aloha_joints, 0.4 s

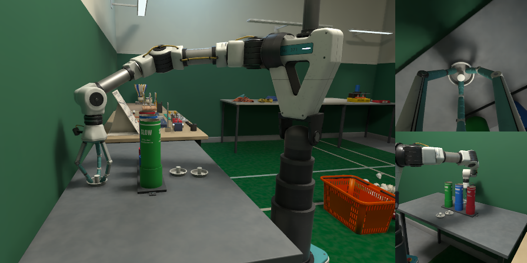R joints 93 50 -120 60 -74 63 5, 626 -410 17, 0 0 -100, -100 -3 0, 26, tips 0 -20 200, 17 10 200, -17 10 200. Torso joints 317. Base. Camera 876 490 374, -61 -77 -20, -79 62 2
[1.616, 0.874, -2.098, 1.055, -1.295, 1.093, 0.087, 0.15, 0.000, -0.020, 0.200, 0.017, 0.010, 0.200, -0.017, 0.010, 0.200, 0.317, 0.000, 0.000, 0.000]

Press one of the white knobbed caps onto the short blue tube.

[1.616, 0.874, -2.099, 1.055, -1.294, 1.093, 0.088, 0.00, 0.000, -0.010, 0.200, 0.008, 0.005, 0.200, -0.009, 0.005, 0.200, 0.317, 0.000, 0.000, 0.000]
